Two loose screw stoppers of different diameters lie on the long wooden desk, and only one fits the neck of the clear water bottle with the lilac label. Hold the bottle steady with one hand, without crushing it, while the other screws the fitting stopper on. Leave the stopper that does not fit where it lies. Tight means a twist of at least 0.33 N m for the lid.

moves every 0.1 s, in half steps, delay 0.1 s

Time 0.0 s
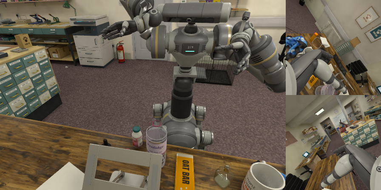C532 R468533424446530421417500556081t513490603i518589604m503590605r489590602l476588586e473492505 L569547380410514458456460580080t513510603i518411604m503411605r489410602l476412586e650590413

hold
Lt500501500i500498500
Lt500507497i500492496m500495498r500498499
Lt500514493i500488493m500490494r500492496l499496497
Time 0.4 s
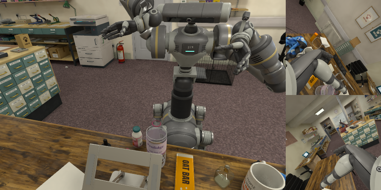C532 R468533424446530421417500556081t513490603i518589604m503590605r489590602l476588586e473492505 L569547380410514458456460580080t513512603i518410604m503409605r489409602l476412586e650590413

Lt499517489i500483489m500483488r500488493l499491493
Lt500514489i500485489r500483488l498485486
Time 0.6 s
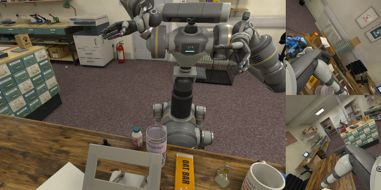C532 R468533424446530421417500556081t513490603i518589604m503590605r489590602l476588586e473492505 L569547380410514458456460580080t512523597i518402600m503400599r489403598l476410584e650590413

Li500489491m500491493l499487488
Li500494494m500494496r500492493
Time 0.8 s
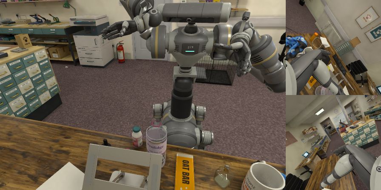C532 R468533424446530421417500556081t513490603i518589604m503590605r489590602l476588586e473492505 L569547380410514458456460580080t513530591i518393593m503393593r489392591l475400576e650590413

Lt500501498i500497496
Ll499497496
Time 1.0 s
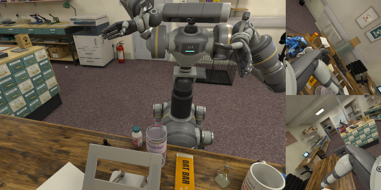C532 R468533424446530421417500556081t513490603i518589604m503590605r489590602l476588586e473492505 L569547380410514458456460580080t513531590i518390591m503390592r489390588l475398573e650590413

Ll499497496
Ri501500500r500491501l500498501
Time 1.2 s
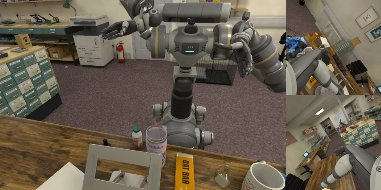C532 R468533424446530421417500556081t513490603i518589604m503590605r489590602l476588586e473492505 L569547380410514458456460580080t513531589i518390590m503389591r489389588l475397573e650590413

Rm501500500r500464495l502480506
Ri502500500m502500500r502447473l505455497
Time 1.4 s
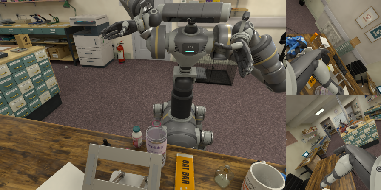C532 R468533424446530421417500556081t513490603i518589604m504590605r489575603l477582589e473492505 L569547380410514458456460580080t513531589i518390590m503389591r489389588l475396572e650590413

Rr502458456l506449473
Rr502481463l503469461
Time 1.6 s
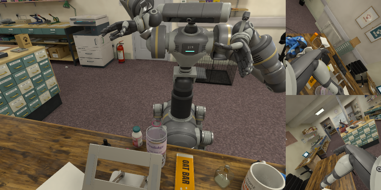C532 R468533424446530421417500556081t513490603i520589604m505590605r491536577l481542582e473492505 L569547380410514458456460580080t513531589i518390590m503389591r489389588l475396572e650590413

Rl501490471
Rl500500487
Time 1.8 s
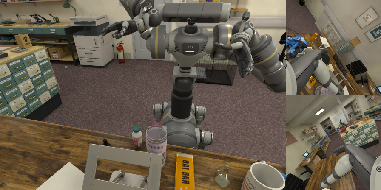C532 R468533424446530421417500556081t513489603i520589604m505590605r491533559l482532555e473492505 L569547380410514458456460580080t513531589i518390590m503389591r489389588l475396572e650590413

Ri500499501r500500496l501500495
R496502499504500499500t500503501i500494501m500496500 L500502500
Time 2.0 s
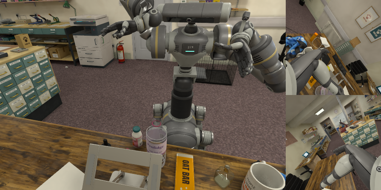C532 R468533424446530421417500556081t513489603i520589604m505590605r491533558l482532552e473492505 L569547380410514458456460580080t513531589i518390590m503389591r489389588l475396572e650590413

R487506498507498495500t500507501i500491501m500493500e475518502 L497504499
R474514499514496493500t500510501i500491500m500490500e450536507 L495508498498502501500
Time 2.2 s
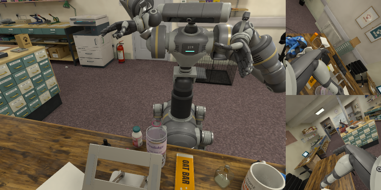C532 R467533424447533422417500556079t513492604i520582606m505586605r491533556l482532550e471494506 L569547380410514458456460580080t513531589i518390590m503389591r489389588l475396572e650590413

R460522500521494488500t500504501i500498500m500499500e443546514 L490512497497504499500
R453530500527492486500t500516501i500498500m500493500r500501499l500500499e447548523 L492516496497504499500
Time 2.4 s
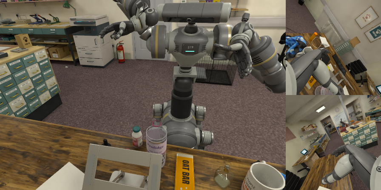C532 R463536424451541424416499554069t513498605i520578606m505581605r491533556l482532550e464499507 L568549380410514459457461581080t513531589i518390590m503389591r489389588l475396572e650592414

R451536500529488485500t500501500i500500499m500498500r500501500l500501500 L492518496496504499500
R451542500531484485500t500500499i500499499m500495500 L490522495496506499500
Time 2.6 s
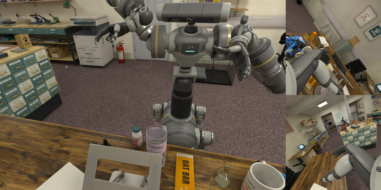C532 R458540424456552427413498550061t513505606i520578606m505579605r492534555l482533550e459504510 L567551380409514461458462583080t513531589i518390590m503389591r489389588l475396572e651594415

R451546500529482485500t500497500i500501500 L485524495496506499500
R456550501527480486500t501521499i500491501m500488499r500500498l500500499 L485526495496506499500
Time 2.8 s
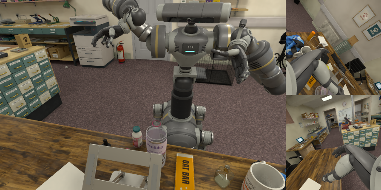C532 R452546424465562430410498544064t513501605i520578605m505577605r491534556l482533550e454511513 L566553379408513463460463584080t513531589i518390590m503389591r489389588l475396572e651596416

R462554501527478486500t500500499i500498500m500499500r500499500l500499500 L485530495493508498500
R466554500526476489500t500505500i500497500m500497500 L485534493493508498500
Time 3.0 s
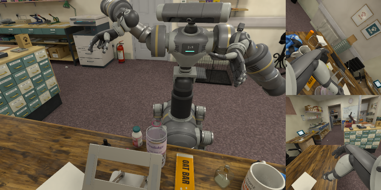C532 R448552425474571434407499536047t513512605i520573606m505571605r492534555l482533550e450517516 L564556379407513465463466586080t513531589i518390590m503389591r489389588l475396572e651599418

R467556497524474489500t499490499i500504499m500505500r500500501 L482534492494508500500
R471558496524472489500 L482534492494508500500
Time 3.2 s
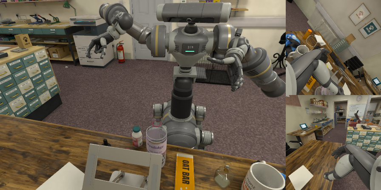C532 R445558424483578439403500526054t513508605i520574606m505573605r492533556l482532550e447523518 L562560378406512468465468588080t513531589i518390590m503389591r489389588l475396572e652602420

R475558494522472490500 L482536492493508498500
R480558492521470493500 L483536493493508498500e508516516
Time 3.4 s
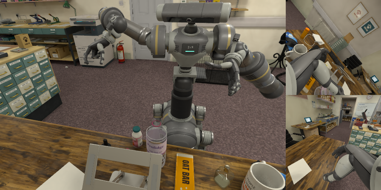C532 R443565424493583445401502516061t512503604i520577605m505576605r492534556l482532550e445527520 L560564377405512470468471590080t513531589i518390590m503389591r489389588l475396572e652605422

R481558490519468493500m500501500 L483536493496508499500
R485558486517468494500 L482534492495510498500
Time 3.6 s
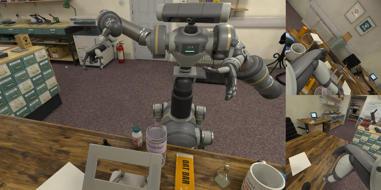C532 R441571423502587451400504503061t512502604i520577605m505576605r492534556l482532550e444529521 L558568376404512473471473592080t513531589i518390590m503389591r489389588l475396572e653606423

R490556484515466495500 L480534492493510498500
R494556483516466496500 L480536492494508500500
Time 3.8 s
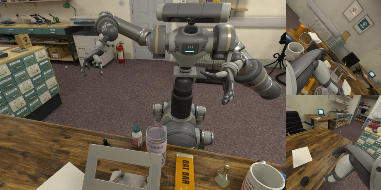C532 R440578421509590457401506491062t512502604i520577605m505577605r492534556l482532550e443531521 L556572376404512476474475593080t513531589i518390590m503389591r489389588l475396572e653608425

R497556480514466497500 L482536492494508500500
R500554477512464498500 L482534492493508498500
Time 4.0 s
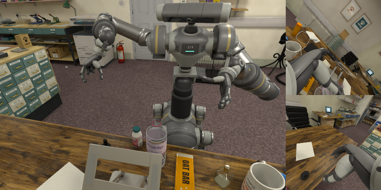C532 R440584420516592463403508479062t512502604i520577605m505577605r492534556l482532550e442533519 L554576375403511479477477595080t513531589i518390590m503389591r489389588l475396572e652611427

R504552475511464500500 L482534492493508498500
R508552474511464500500 L483534493493508498500
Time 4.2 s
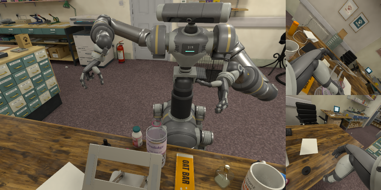C532 R440590417520593470407509466062t512502604i520577605m505577605r492534556l482532550e441536517 L552579374402512482480480596080t513531589i518390590m503389591r489389588l475396572e652612428

R511550471509464501500 L482536492493510498500
R513546470507464502500 L480536492494510500500e501506508
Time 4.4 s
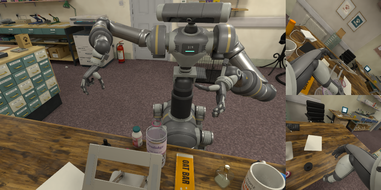C532 R442596414524594476412511453062t512502604i520577605m505577605r492534556l482532550e439540514 L550583373402512485483483597080t513531589i518390590m503389591r489389588l475396572e652614429

R514544469506464504500 L480534492494508500500
R518542468506464504500 L483534493493508498500
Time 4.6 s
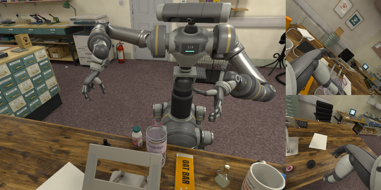C532 R443600411526595482419511442062t512502604i520577605m505577605r492534556l482532550e437545510 L547587373401512488486486598080t513531589i518390590m503389591r489389588l475396572e652614430

R521542465506464504500 L482536492493508498500
R523540462504462505500 L480536492494508500500
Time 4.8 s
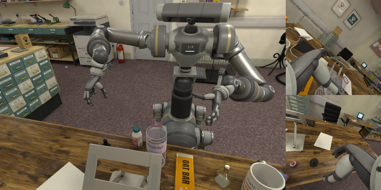C532 R446605407526596488428511432062t512502604i520577605m505577605r492534556l482532550e435552507 L545591372401512491489488599080t513531589i518390590m503389591r489389588l475396572e651615430

R525538463502462506500 L480534492494510500500
R527536463502464506500 L482534492495510498500
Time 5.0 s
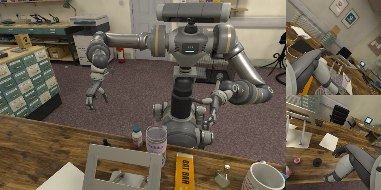C532 R448609403526596493439510422062t512502604i520577605m505577605r492534556l482532550e434561503 L543595371401512494493491599080t513531589i518390590m503389591r489389588l475396572e650616431

R529534462501464508500 L482534492495508498500
R531532461501462508500 L482534492493508498500
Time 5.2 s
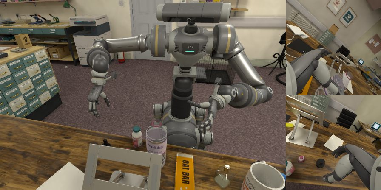C532 R451613399524597497450509414062t512502604i520577605m505577605r492534556l482532550e434570499 L541599370401513497496493600080t513531589i518390590m503389591r489389588l475396572e649616430

R533532463499464509500 L483534493493508498500
R536532464499464509500 L483534493494508500500
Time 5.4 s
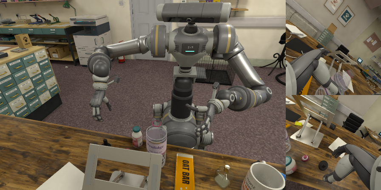C532 R455617395521598500462508408062t512502604i520577605m505577605r492534556l482532550e436578494 L539602369401513500499496600080t513531589i518390590m503389591r489389588l475396572e649617430

R536530464500464511500 L482532492494508500500
R536530464498464511500 L483530493495508498500
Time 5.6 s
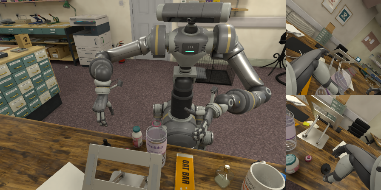C532 R459620391517599502475507403062t512502604i520577605m505577605r492534556l482532550e437584489 L537606369401513503502498600080t513531589i518390590m503389591r489389588l475396572e647617430

R539532467495464510500 L485528495496506499500
R540532469495464510500 L487524494
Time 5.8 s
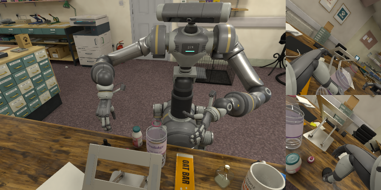C532 R463624388513599503488504401062t512502604i520577605m505577605r492534556l482532550e439588485 L535609368401514505505500600080t513531589i518390590m503389591r489389588l475396572e647617429

R540534471496464512500 L488522496
R539534473496468512500 L490518497
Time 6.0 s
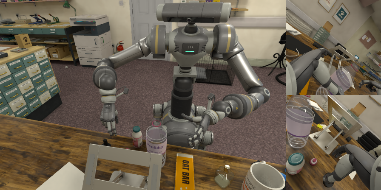C532 R467627384508600503502503400062t512502604i520577605m505577605r492534556l482532550e441592482 L534612368401513505505500600080t513531589i518390590m503389591r489389588l475396572e645618429

R537532478495470510500 L491516499
R531528485494476508500 L493512498
